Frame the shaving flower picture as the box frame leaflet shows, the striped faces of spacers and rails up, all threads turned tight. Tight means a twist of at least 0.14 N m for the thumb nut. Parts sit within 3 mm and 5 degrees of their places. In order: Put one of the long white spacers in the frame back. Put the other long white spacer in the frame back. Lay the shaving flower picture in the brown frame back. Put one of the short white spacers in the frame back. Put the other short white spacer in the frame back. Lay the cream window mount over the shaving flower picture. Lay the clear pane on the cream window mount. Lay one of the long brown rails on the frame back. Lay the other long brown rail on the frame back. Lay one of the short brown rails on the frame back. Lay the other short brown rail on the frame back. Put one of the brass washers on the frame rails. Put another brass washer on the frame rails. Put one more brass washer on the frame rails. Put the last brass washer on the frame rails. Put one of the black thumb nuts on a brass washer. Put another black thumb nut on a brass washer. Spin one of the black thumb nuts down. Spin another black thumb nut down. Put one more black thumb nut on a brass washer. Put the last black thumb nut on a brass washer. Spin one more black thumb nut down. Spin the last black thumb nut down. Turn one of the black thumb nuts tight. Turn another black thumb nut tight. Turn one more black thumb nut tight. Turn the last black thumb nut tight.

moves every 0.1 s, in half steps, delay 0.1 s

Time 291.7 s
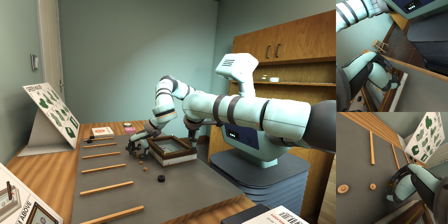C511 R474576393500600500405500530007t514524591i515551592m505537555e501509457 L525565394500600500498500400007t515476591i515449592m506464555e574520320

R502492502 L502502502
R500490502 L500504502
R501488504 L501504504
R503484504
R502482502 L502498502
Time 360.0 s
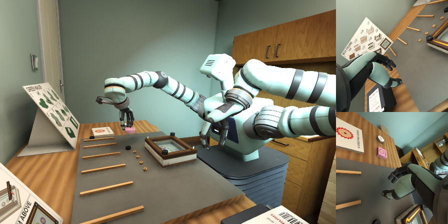C511 R452559433501600499525500597033t512517605i520562605m505562605e489503469 L531543351500600500591500542034t512484605i520437606m505437606e618514327

R439510509500432502500e486516515
R439510509500430502500
R437510509498430502500
R437508509498430502500
R439508509498432502500
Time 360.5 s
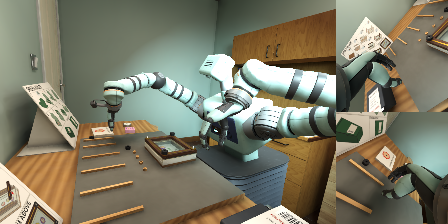C511 R435561434501600500462501592033t512517605i520562605m505562605e486505474 L531543351500600500591500542034t512484605i520437606m505437606e618514327

R438508507498432502500
R438510507498432502500
R443512508498434502500
R446512507498440502500
R462520505498458502500
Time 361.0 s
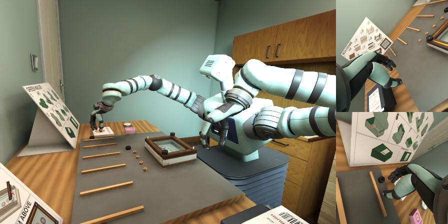C511 R416565436501600500411501546033t512517605i520562605m505562605e480509488 L531543351500600500591500542034t512484605i520437606m505437606e618514327

R478524504498476502500
R492516501498488502500
hold
hold
hold
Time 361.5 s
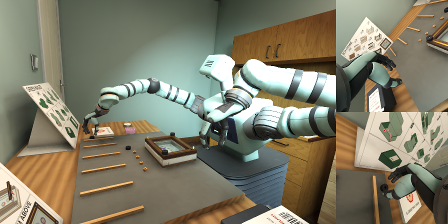C511 R412569436500600500405500531033t512517605i520562605m505562605e478512490 L531543351500600500591500542034t512484605i520437606m505437606e618514327

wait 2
R501498504 L501498504
hold
L501496504
R501496504
hold
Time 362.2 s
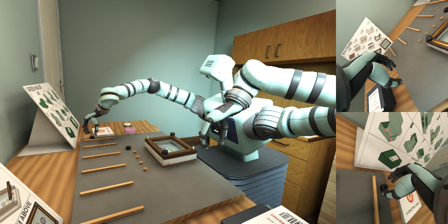C511 R412569437500600499405500531033t512517605i520562605m505562605e478512490 L531543351500600500591500542034t512484605i520437606m505437606e618514327

R503498504 L500496502500498500500t500499500i500501500m500501500
R503508504 L499498504500494500500
R503518504 L495498507500488500500
R503522504 L490500512500480500500e470476501
R503520504t500504500i500497500m500497500 L485502517500472500500
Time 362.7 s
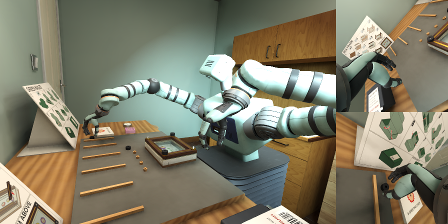C511 R412572437500600499405500531033t512517605i520562605m505562605e478514491 L530544352500600500587500549032t513483605i520438606m505438606e614511327

R503510504t500506500i500495500m500495500 L483502519498466500500
R502502502m500495500 L483504519500464500500
Rt500506499i500495500m500495500 L481504520500464500500
R500498502t500507499i500495500m500495500 L481504520500464500500
Ri500495500m500495500 L481504520500464500500
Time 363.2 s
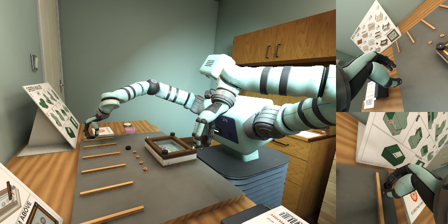C511 R412574437500600499405500531024t512520605i520557605m505557605e477514491 L526545356500600500569500572032t513483605i520438606m505438606e602504328

Ri500495500m500495500 L481504520498462500500
Rt500499500i500495500m500497500 L481502520498464500500
Rt501503499i499499499m500499499 L481502520500464500500
Rt501508498i499498499m500497498 L483504517500464500500
Rt502513497i499497499m500496498 L483504517500464500500
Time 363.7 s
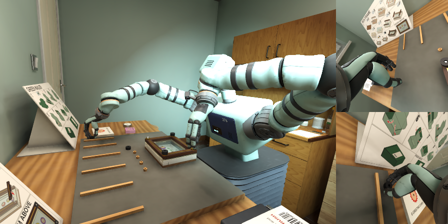C511 R412574437500600499405500531017t512522605i521552606m505552606e477514491 L520547361500600500540500592032t513483605i520438606m505438606e586496334

Ri499496499 L481504520500464500500
Rt501511497i499495498 L481504520500464500500
Rm500495498 L481502518500464502500
L483502517500464502500
L483504517500464500500
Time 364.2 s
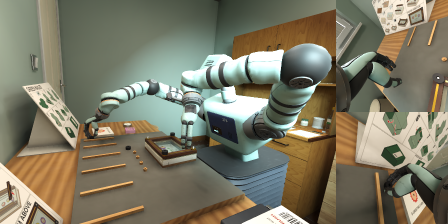C511 R412574437500600499405500531015t513525604i520553605m505553605e478514491 L514549366500600500502500600032t513483605i520438606m505438606e569492343

L483504517500464500500
L481504520500464500500
L481504520500464500500
L483504517500464500500
L483504517500464500500
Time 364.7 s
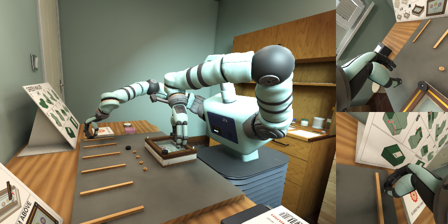C511 R412574437500600499405500531015t513525604i520553605m506553605e477514491 L509551371500600500470500595032t513483605i520438606m505438606e559492349

L483504517500464502500
L483504517498464502500
L483504517500464500500e465506533
L483504517500464500500e468502536
L483504517500464502500e469506534
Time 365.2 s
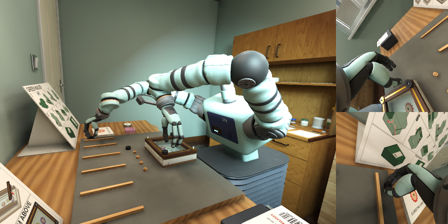C511 R412574437500600499405500531015t513525604i520553605m506553605e478514491 L503553376500600500436500577032t513483605i520438606m505438606e548494359

L483504517500464502500
L481504518500464500500e471514530
L481504518500464500500e469516530
L483504517500464500500e474518525
L485504517500464500500e476516527
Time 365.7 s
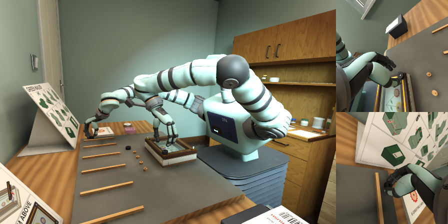C511 R412574437500600499405500531015t513525604i520553605m506553605e478514491 L497554380500600500415500553032t513483605i520438606m505438606e543496365

L483504517500464502500e476518525
L483504517500464502500
L485504517500464500500
Rt499510497 L485504517500464500500
L483506517500462502500
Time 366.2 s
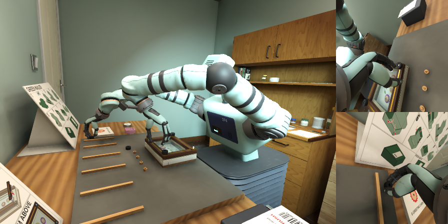C511 R412574437500600499405500531015t513525604i520553605m506553605e478514491 L492556385500600500402500520032t513483605i520438606m505438606e537501370

L483506517500462502500
L485504517500464500500
L485504517500464500500
L485504517500464502500
L485506517500464502500
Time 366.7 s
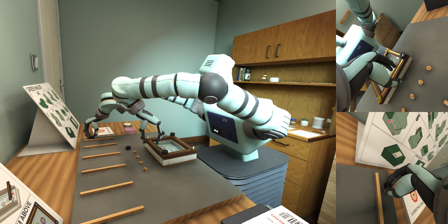C511 R412574437500600499405500531015t512525604i520553605m506553605e478514491 L485558391500600499402500480032t513483605i520438606m505438606e532510372

L485506517500464500500
L485506517500464500500
L487504519500464502500
L489504516500466502500
Rt502510497i500496499 L495502509500478500500
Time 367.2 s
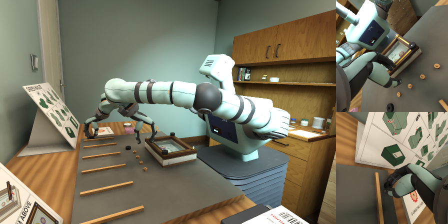C511 R412574437500600499405500531015t511525604i520553605m506553605e478514491 L480560395500600499413500451032t513483605i520438606m505438606e530516372

hold
L504498501
hold
hold
hold
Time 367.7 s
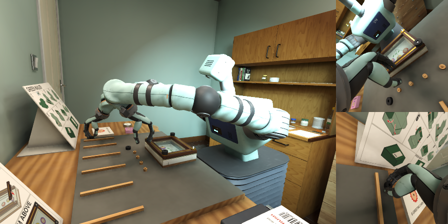C511 R412574437500600499405500531015t512525604i521553605m506553605e478514491 L479560396500600499418500443032t513483605i520438606m505438606e529517372

hold
L508498499
R504496499 L512500498
hold
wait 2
L497500509500484502500
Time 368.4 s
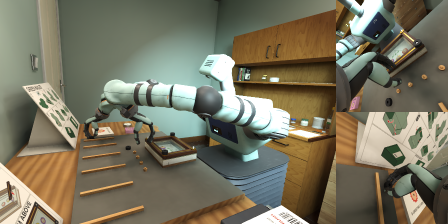C511 R412574437500600499405500531015t512525604i521553605m506553605e478514491 L480561396500600499418500443032t513483605i520438606m505438606e530517371

L489504516500468502500
L487506517502464500500
L487506517502464500500
L485506517500462500500
L485506517500462500500
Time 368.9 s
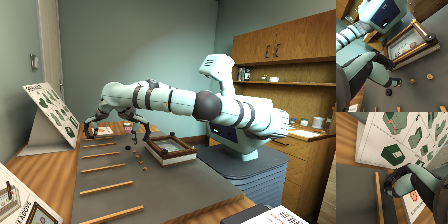C511 R412574437500600499405500531015t512525604i521553605m506553605e478514491 L476562399500600500435500424032t513483605i520438606m505438606e529521369

L485506519500464502500
L485506517500464502500
L487508517500462500500
L485508517500462500500
L485506517500464502500
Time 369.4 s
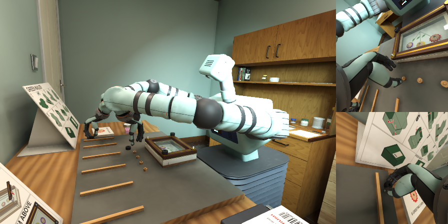C511 R412574437500600499405500531015t512525604i521553605m506553605e478514491 L470565404500600499467499406032t513483605i520438606m505438606e530526365

L485506517500464502500
L485508517502464500500
L485506517502464500500
L485506517500464502500
L486506515500466502500
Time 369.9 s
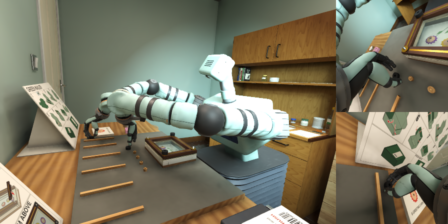C511 R412574437500600499405500531015t512525604i521553605m506553605e478514491 L465567409500600500501500400032t513483605i520438606m505438606e530529362

L490502512500474500500
L495502509500482500500e496516503
L499500504
hold
hold
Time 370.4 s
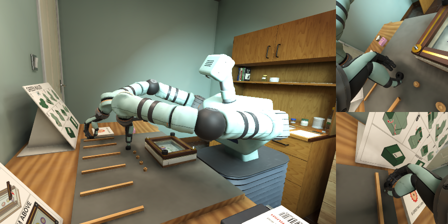C511 R412574437500600499405500531015t512525604i521553605m506553605e478514491 L461569412500600500522500402032t513483605i520438606m505438606e531532361

hold
hold
hold
L502496500500498500500
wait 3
L504508499
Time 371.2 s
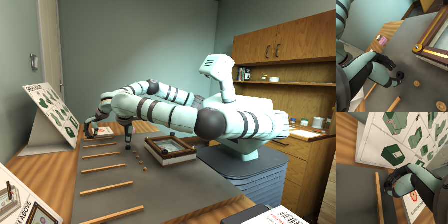C511 R412574437500600499405500531015t512525604i521553605m506553605e478514491 L461569412500600500523500403032t513483605i520438606m505438606e531532361

L502518500
L502522500
L504520499t500497500i500505500m500503500
L504512501t500495500i500507500m500506500
Lt500495500i500507500
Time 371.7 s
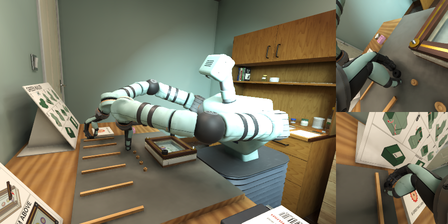C511 R412574437500600499405500531015t512525604i521553605m506553605e478514491 L461574412500600500523500403030t513482605i520440606m505440606e531535361

Rt502510498i499495499m499494498 Lt500495500i500508499m500506500
L504500497t500496500i500509499m500506500
Lt500496500i500509499m500506500
Lt500496500m500506500
Lt500498499i500503499m500502499
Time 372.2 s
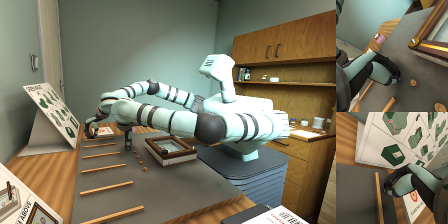C511 R412574437500600499405500531015t513525604i521553605m505552605e478514491 L461574412500600500523500403018t513477605i520447606m505447606e531535361

Lt501493498i499503499m500503498
Lt501488496i499504498m500505497
Li499505498
Lt501488497i499507498m500505498
Lt501489497m499506498
